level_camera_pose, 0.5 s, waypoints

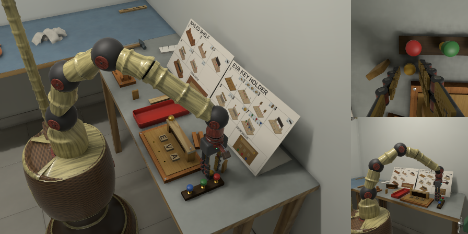R 138 1039 827, 0 100 1, -87 0 -49, 38. Base. Camera 1073, 0 68 74, 100 0 0
R535760457500600501413500451038 B500500500

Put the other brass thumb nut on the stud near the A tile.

R534762457500600501413501451000
